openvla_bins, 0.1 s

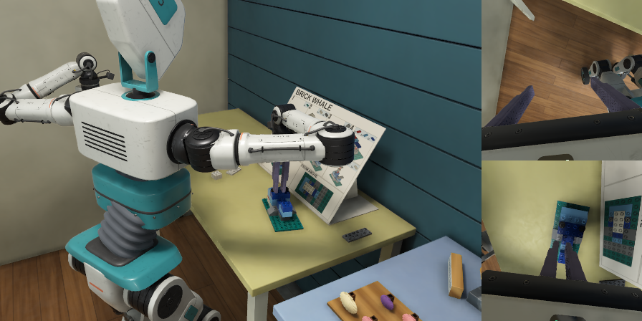R 128 91 1323, -2 89 45, 98 -8 20, 15. L -549 -118 1529, -1 89 45, 82 27 -50, 128. Base. Camera 1569, 1 -89 -45

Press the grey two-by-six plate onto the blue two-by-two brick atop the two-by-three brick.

142 136 116 128 125 126 109 128 128 128 128 128 128 255 128 128 128
